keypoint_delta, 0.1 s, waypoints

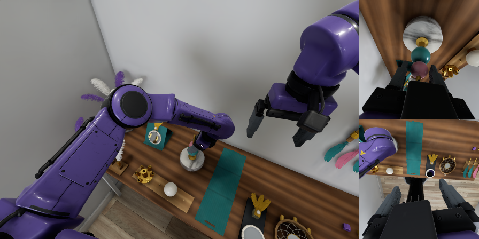R 220 293 227, 0 100 0, 97 0 -25, 94. L 63 605 409, -40 89 21, -47 0 -88, 53. Base. Camera 740, 0 73 69, 100 0 0

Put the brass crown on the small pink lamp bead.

R500500499 L520460490507500513493500487 B500500500
